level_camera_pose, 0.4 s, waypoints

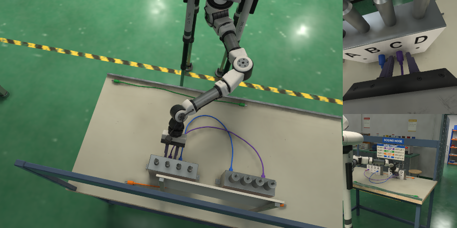R 8 1227 333, -16 73 -67, -98 -2 21, 34. Base. Camera 2149, 1 91 41, 100 -1 0
R502807333484573433402498521034 B500500500

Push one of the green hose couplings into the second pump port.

R507797345495573432400497505034
